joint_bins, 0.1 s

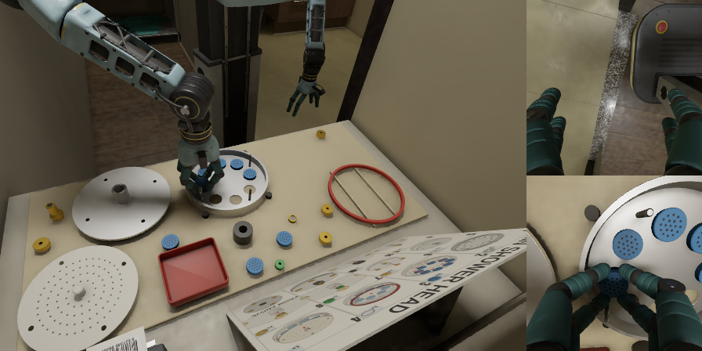R joints 44 82 -84 121 61 -60 -28, 315 -336 840, 0 0 -100, 28 96 0, 7, tips 20 -11 131, 19 12 131, -19 11 131, -19 -12 131. L joints -61 32 -14 98 5 -32 120, 0 309 640, 0 0 -100, 0 -100 0, 112, tips 19 66 131, 19 -66 131, -19 -66 131, -19 66 131. Torso joints 783. Base. Camera 743 -527 1358, -52 45 -73, 59 80 8

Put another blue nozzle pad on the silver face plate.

128 127 128 128 128 128 128 13 128 128 128 128 128 128 128 128 128 128 128 128 128 128 128 128 128 128 128 255 128 128 128 128 128 128 128 128 128 128 128 128 128 128 128 128
